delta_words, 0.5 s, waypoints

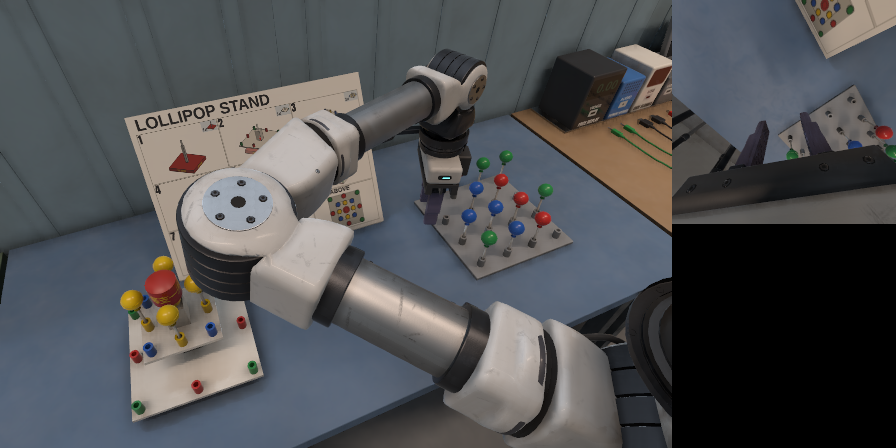R 148 488 512, -1 100 -1, 3 1 100, 45. Base. Camera 636, -1 72 70, 100 2 0

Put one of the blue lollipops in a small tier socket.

R right 90 down 29 away 40 cw 4 tipright 1 B500500500
